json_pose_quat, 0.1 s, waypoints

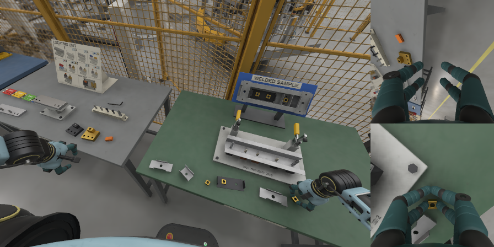R 346 -440 837, 5 -8 -100, -86 -51 0, 0, tips 19 -8 128, 19 4 127, -19 15 131, -19 -15 131. L 302 500 990, 27 30 -91, -96 4 -27, 32, tips 19 24 131, 19 -24 131, -19 -24 131, -19 24 131. Base. Camera 127 12 1505, 63 10 -77, 15 -99 0
{"right": {"position": [0.346, -0.440, 0.837], "rotation": [0.024, 0.868, -0.493, 0.043], "gripper": 0.000, "thumb": [0.019, -0.008, 0.128], "index": [0.019, 0.004, 0.127], "middle": [-0.019, 0.015, 0.131], "ring": [-0.019, -0.015, 0.131]}, "left": {"position": [0.302, 0.500, 0.990], "rotation": [0.206, -0.692, 0.692, 0.013], "gripper": 0.032, "thumb": [0.019, 0.024, 0.131], "index": [0.019, -0.024, 0.131], "middle": [-0.019, -0.024, 0.131], "ring": [-0.019, 0.024, 0.131]}, "base": [0.000, 0.000, 0.000]}

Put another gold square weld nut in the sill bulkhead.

{"right": {"position": [0.347, -0.431, 0.869], "rotation": [0.024, 0.870, -0.491, 0.047], "thumb": [0.019, -0.010, 0.129], "index": [0.019, 0.006, 0.127], "middle": [-0.019, 0.007, 0.127], "ring": [-0.019, -0.006, 0.127]}, "left": {"rotation": [0.205, -0.693, 0.692, 0.012], "middle": [-0.019, -0.023, 0.131], "ring": [-0.019, 0.024, 0.130]}, "base": [0.000, 0.000, 0.002]}
